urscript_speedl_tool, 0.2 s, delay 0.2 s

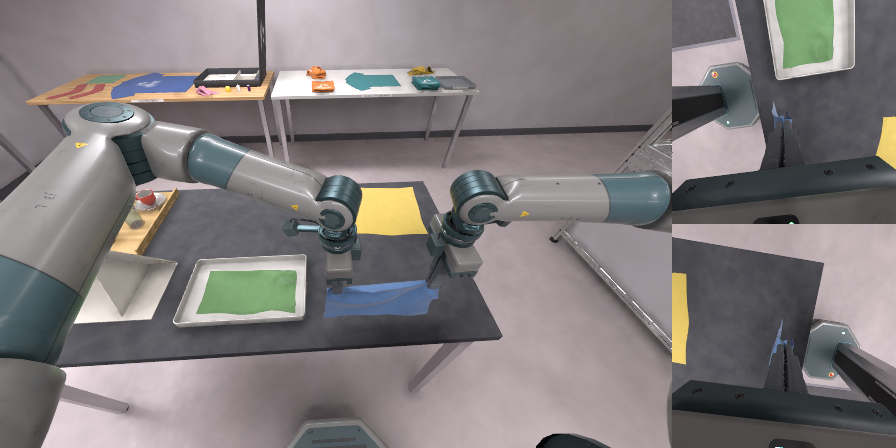R 230 518 314, 0 100 0, 6 0 -100, 3. L 2 517 300, 0 100 0, -5 0 100, 3. Base. Camera 679, 0 71 70, 100 0 0

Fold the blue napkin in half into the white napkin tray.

speedl(in_tool([0.000, 0.000, 0.000, 0.00, 0.00, 0.00]), a=5) # right
rq_move(247) # right
speedl(in_tool([0.000, 0.000, 0.000, 0.00, 0.00, 0.00]), a=5) # left
rq_move(247) # left
set_base([0.000, 0.000, 0.00])
